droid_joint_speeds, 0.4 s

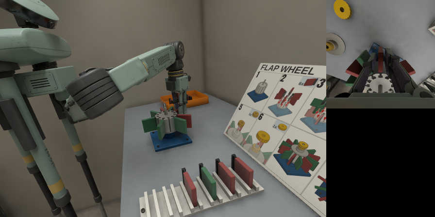R joints 69 105 -73 113 -69 99 17, 642 -71 104, 0 0 -100, 51 -86 0, 22. Torso joints 618. Base. Camera 464 -685 349, 16 93 -34, 97 -22 -14

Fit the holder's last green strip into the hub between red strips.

[-0.01, 0.05, 0.06, -0.05, 0.06, 0.05, -0.02, 0.82, 0.000, 0.000, 0.000, 0.000]
